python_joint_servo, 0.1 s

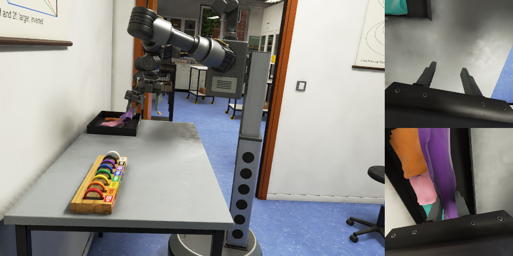R joints 94 0 -115 84 -61 -8 71, 569 -2 83, 25 6 -97, -93 -24 -26, 27. L joints 113 40 -115 138 -70 4 98, 381 258 182, 0 0 -100, -100 -5 0, 56. Torso joints 802. Base. Camera -24 1655 464, 13 -96 -25, -98 -16 9
right.servo_j([1.648, -0.008, -2.005, 1.474, -1.059, -0.132, 1.237])
right.gripper.move(0.027)
left.servo_j([1.964, 0.691, -2.012, 2.412, -1.226, 0.071, 1.713])
left.gripper.move(0.056)
torso.move(0.802)
base.move(0.000, 0.000, 0.000)

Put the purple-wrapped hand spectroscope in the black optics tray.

right.servo_j([1.639, -0.010, -2.009, 1.473, -1.055, -0.141, 1.237])
right.gripper.move(0.023)
base.move(0.000, 0.000, -0.001)
